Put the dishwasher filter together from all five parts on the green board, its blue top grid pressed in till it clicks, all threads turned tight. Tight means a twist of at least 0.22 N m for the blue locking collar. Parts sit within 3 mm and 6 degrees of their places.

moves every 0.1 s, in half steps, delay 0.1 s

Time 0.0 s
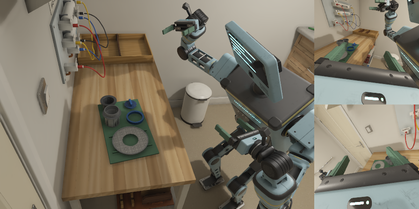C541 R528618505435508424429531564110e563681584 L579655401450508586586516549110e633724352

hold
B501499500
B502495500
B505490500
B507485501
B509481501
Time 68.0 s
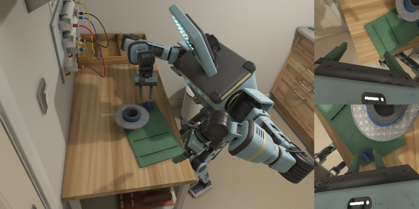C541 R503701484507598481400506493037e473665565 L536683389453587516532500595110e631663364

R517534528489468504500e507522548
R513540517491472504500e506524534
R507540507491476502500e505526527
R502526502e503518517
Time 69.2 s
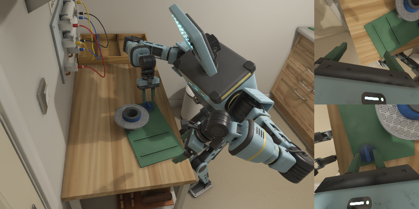C541 R506713490511596472407500463037e475674577 L536683389453587516532500595110e631663364

R498536502
R500522500
hold
hold
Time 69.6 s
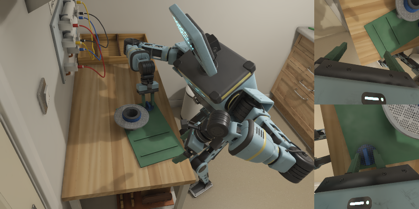C541 R506720490511596473408500462037e475678577 L536683389453587516532500595110e631663364

R500500500500500500462
hold
hold
hold
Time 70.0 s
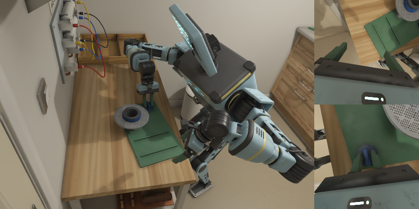C541 R506720490511596472408500462019e475678577 L536683389453587516532500595110e631663364

hold
hold
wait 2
R500474500
R500446500
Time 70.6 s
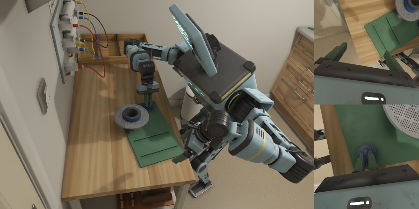C541 R506720490511596473408500462011e475678577 L536683389453587516532500595110e631663364

R498424498e500454490
R497412493
R487414475
R476428457
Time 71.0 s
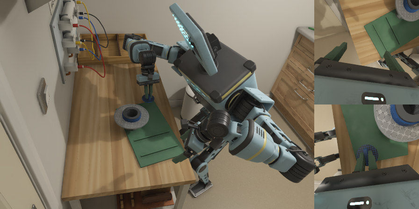C541 R506702489511595472408499462011e475670575 L536683389453587516532500595110e632662364

R466452436
R458476422
R455494416
R455500416e498492426
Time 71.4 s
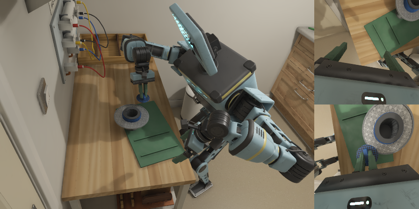C541 R498693474512596473408500461011e473665562 L536683389453587516532500595110e632663364

R455502418e501494433
R458502424500500502500e505492436
R467502442e505498446
R479502463e504498468
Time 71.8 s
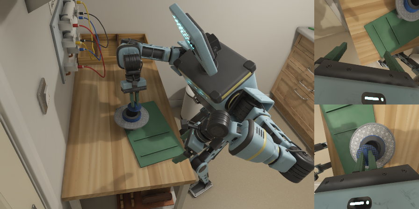C541 R488693457511596473408500461011e473664547 L536683389453587516532500595110e632663364

R489502482e502498488
Re501498496
hold
hold
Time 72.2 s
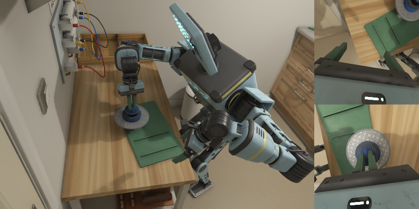C541 R486694454511596473408500461011e474663542 L536684389453587516532500595110e632662364

hold
hold
R500510502
R497520504
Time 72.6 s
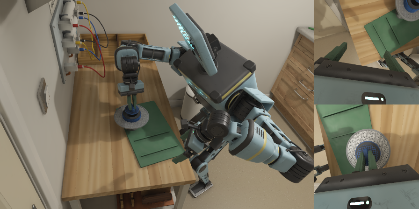C541 R486694454511596473408499461011e474664542 L536683389453587516532500595110e632663364

R498524502
R500522500
R500522500
R500526500
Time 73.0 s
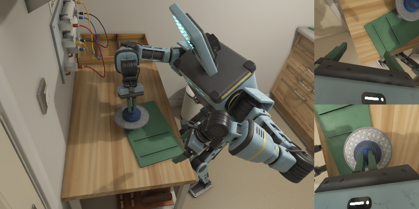C541 R486699454511595472408499461011e473667543 L536683389453587516532500595110e632663364

R500536502
R500546500
R498548500
R500544500
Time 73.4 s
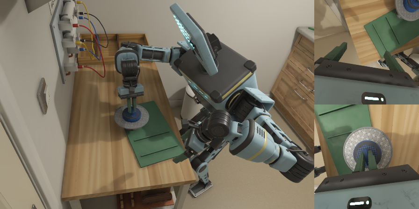C541 R486699454511595471408499461011e473667544 L536683389453587516532500595110e632663364

R500524500
R500502500
R500488500
R500478500
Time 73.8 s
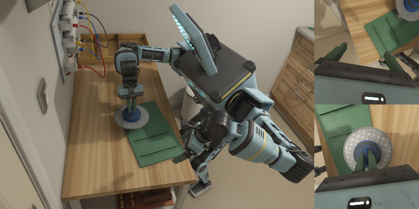C541 R486699454511595472408500461011e473667544 L536684389453587516532499595110e632663364

R502480500
hold
hold
hold
hold
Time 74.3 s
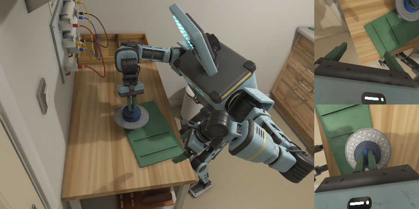C541 R486696454511596473408499461011e474665543 L536683389453587516532500595110e632663364

R500506500
R498512500
R498516500
R500514500
R500510500
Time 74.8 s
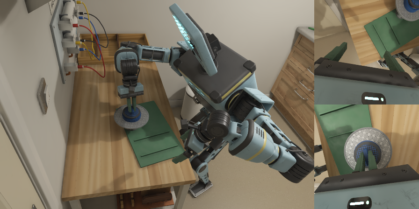C541 R486698454511596473408500461011e473667543 L536683389453587516532500595110e632663364

R500504500500500500523
hold
hold
hold
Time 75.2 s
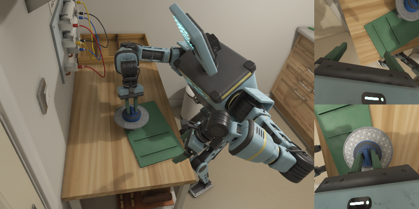C541 R486699454511596473408500461033e473667543 L536683389453587516532500595110e632663364

hold
hold
R502466500
R504436499
R515434495500506500500
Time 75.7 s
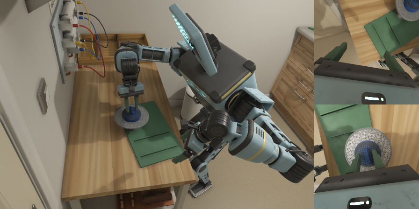C541 R486694454511596473408499461034e473666543 L536683389453587516532500595110e632663364

R524452492502510500500
R517474495e505488487
R507492497e499520484 Le500500500
Re497538483
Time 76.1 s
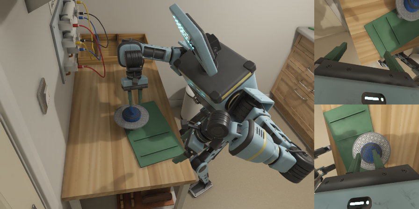C541 R490686453509596473406499465034e475660539 L536683389453587516532500595110e631663364

Re498542481 Le500500500
R502500498500504500540e500534482
R518500493502518500540e502500488
R535496489504530503540e506472489
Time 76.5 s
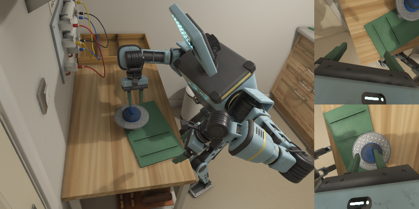C541 R490686453509596473405500468048e474668535 L536683389453587516532500595110e632663364

R550504485504536503540e508476481
R554510482502538502540e512480470
R554514482502538502500
R557514481499538504500
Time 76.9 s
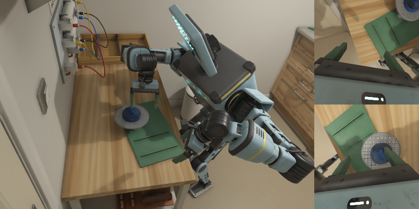C541 R501686449499597474400498495105e476663531 L536683389453587516532500595110e631663364

R557518481499538504500
R557514481499538504500
R556514483498538502500
R556514483498536502500
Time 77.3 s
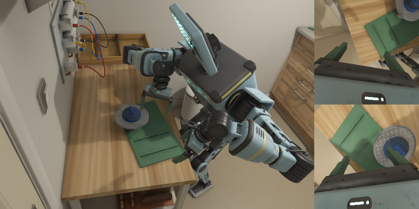C541 R514690445489596476403495524109e480660522 L536683389453587516532500595110e632662364

R555514480495536503500
R554516482495538505500
R550520483495538503500
R546524485493538503500
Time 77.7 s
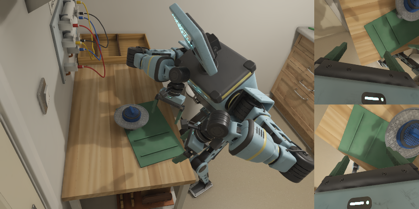C541 R526694441479595478414493550109e486657512 L536683389453587516532500595110e632662364

R539528487493536505500e529508457
R533532490493536505500
R526540491491536504500
R522544492489536504500
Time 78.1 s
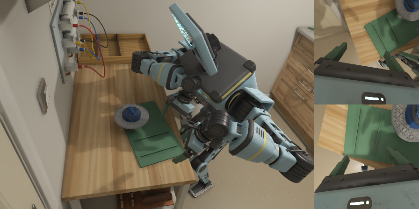C541 R534700439470593480431494573109e493657502 L536683389453587516532500595110e632662364

R515548497489536504500
R509550498489536506500
R504550499489532506500
R500544500491526504500e511506488
